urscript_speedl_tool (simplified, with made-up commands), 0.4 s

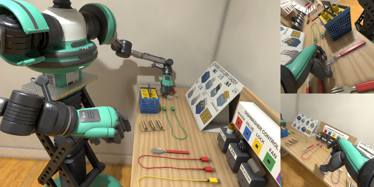R -49 313 400, 26 87 41, 90 -37 22, 46, tips 15 5 125, 15 89 126, 6 43 74, -10 40 66, -22 39 59. L 189 571 1195, -12 99 -1, -6 1 100, 17, tips 17 -24 107, 17 -70 107, 6 -43 74, -10 -41 66, -22 -39 60. Base. Camera 583, 3 43 90, 100 -7 0

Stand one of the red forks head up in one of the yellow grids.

right: speedl(in_tool([0.000, 0.000, 0.000, 0.00, 0.00, 0.00]), a=5)
right: rq_move(130)
right: set_thumb([0.000, 0.000, 0.000])
right: set_index([0.000, 0.000, 0.000])
right: set_middle([0.000, 0.000, 0.000])
right: set_ring([0.000, 0.000, 0.000])
right: set_little([0.000, 0.000, 0.000])
left: speedl(in_tool([-0.003, 0.000, 0.024, 0.00, 0.00, 0.00]), a=5)
left: rq_move(208)
left: set_thumb([0.000, 0.000, 0.000])
left: set_index([0.000, 0.000, 0.000])
left: set_middle([0.000, 0.000, 0.000])
left: set_ring([0.000, 0.000, 0.000])
left: set_little([0.000, 0.000, 0.000])
set_base([0.000, 0.000, 0.000])
